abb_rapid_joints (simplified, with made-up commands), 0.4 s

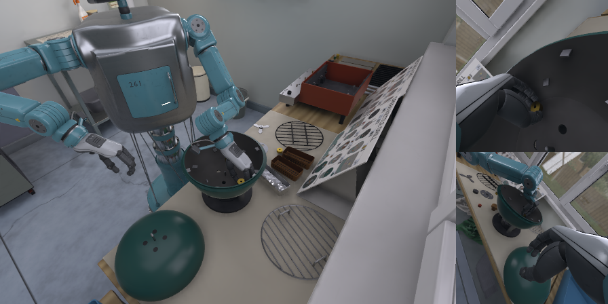R joints 105 54 -108 113 88 -35 3, 479 -139 1003, 6 8 -99, 54 84 10, 33, tips 15 23 124, 23 71 125, 7 71 125. L joints 44 14 -36 91 -5 -97 63, 583 197 901, 6 3 -100, -82 -57 -6, 18, tips 16 -32 123, 23 -66 125, 6 -64 124. Torso joints 325. Base. Camera 1033 8 1492, -69 23 -68, 37 93 -5
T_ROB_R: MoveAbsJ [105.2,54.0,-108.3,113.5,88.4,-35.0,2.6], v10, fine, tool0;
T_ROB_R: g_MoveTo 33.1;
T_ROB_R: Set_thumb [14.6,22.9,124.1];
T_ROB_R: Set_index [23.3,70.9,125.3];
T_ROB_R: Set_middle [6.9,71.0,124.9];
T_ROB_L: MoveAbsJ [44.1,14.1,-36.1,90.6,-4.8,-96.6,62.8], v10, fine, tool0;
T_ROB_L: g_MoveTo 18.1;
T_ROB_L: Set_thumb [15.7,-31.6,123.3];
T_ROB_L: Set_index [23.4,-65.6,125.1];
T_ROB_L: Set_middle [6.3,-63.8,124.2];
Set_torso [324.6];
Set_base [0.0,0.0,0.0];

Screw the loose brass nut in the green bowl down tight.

T_ROB_R: MoveAbsJ [105.0,53.9,-108.4,113.4,88.4,-34.8,2.5], v10, fine, tool0;
T_ROB_R: g_MoveTo 32.8;
T_ROB_R: Set_thumb [14.7,22.8,124.1];
T_ROB_R: Set_index [23.3,71.2,125.3];
T_ROB_R: Set_middle [6.9,71.1,124.8];
T_ROB_L: MoveAbsJ [43.8,29.5,-36.9,95.3,27.9,-72.8,22.7], v200, fine, tool0;
T_ROB_L: g_MoveTo 2.1;
T_ROB_L: Set_thumb [16.6,-47.9,118.5];
T_ROB_L: Set_index [22.4,-56.6,123.1];
T_ROB_L: Set_middle [6.0,-56.9,121.6];
Set_torso [325.7];
